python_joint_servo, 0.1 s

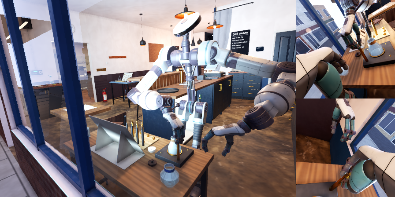R joints 59 17 -74 99 41 -59 17, 567 214 880, 2 4 -100, 51 86 4, 4, tips 20 45 153, 35 70 155, 9 68 154. L joints 31 74 -43 93 128 -44 -78, 569 432 893, 13 -23 -96, -47 84 -26, 68, tips 21 -14 153, 34 -102 155, 9 -102 154. Torso joints 554. Base. Camera 1310 658 1338, -73 -65 -22, -65 76 -6
right.servo_j([1.026, 0.300, -1.288, 1.732, 0.714, -1.030, 0.292])
right.gripper.move(0.004)
right.move_thumb(0.020, 0.045, 0.153)
right.move_index(0.035, 0.070, 0.155)
right.move_middle(0.009, 0.068, 0.154)
left.servo_j([0.546, 1.293, -0.748, 1.632, 2.237, -0.762, -1.363])
left.gripper.move(0.068)
left.move_thumb(0.021, -0.014, 0.153)
left.move_index(0.034, -0.102, 0.155)
left.move_middle(0.009, -0.102, 0.154)
torso.move(0.554)
base.move(0.000, 0.000, 0.000)

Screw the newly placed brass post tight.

right.servo_j([0.918, 0.236, -1.232, 1.788, 0.348, -1.247, 0.703])
right.gripper.move(0.000)
right.move_thumb(0.024, 0.062, 0.148)
right.move_index(0.032, 0.060, 0.151)
right.move_middle(0.009, 0.064, 0.152)
left.servo_j([0.546, 1.292, -0.747, 1.629, 2.239, -0.764, -1.365])
